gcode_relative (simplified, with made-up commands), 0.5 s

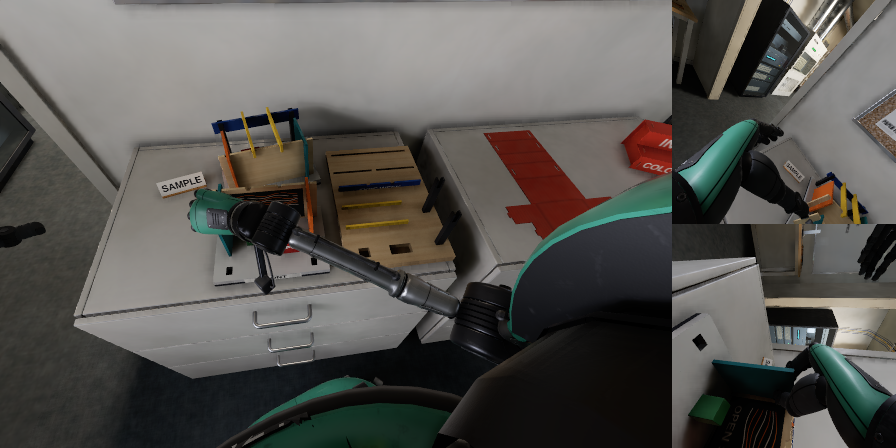R 533 -1 838, 77 -14 -62, 28 95 14, 4, tips 14 35 124, 24 53 126, 6 54 125, -10 43 56, -22 42 51. L 460 220 1026, 65 -70 -31, -71 -70 10, 96, tips 15 12 123, 21 -106 124, 4 -106 125, -13 -107 122, -28 -104 102. Base. Head -26 50. Camera 108 -34 1318, 51 -29 -81, -44 -90 4

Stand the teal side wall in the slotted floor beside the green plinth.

T1 G91 G1 X0.0 Y0.0 Z0.0 A0.0 B0.0 C0.0 S32.3
T1 M100 (thumb) 0.5 -15.2 0.3
T1 M100 (index) 0.7 21.8 -1.6
T1 M100 (middle) 0.1 15.1 0.2
T1 M100 (ring) 0.1 -2.8 4.1
T1 M100 (little) -0.6 -1.2 2.4
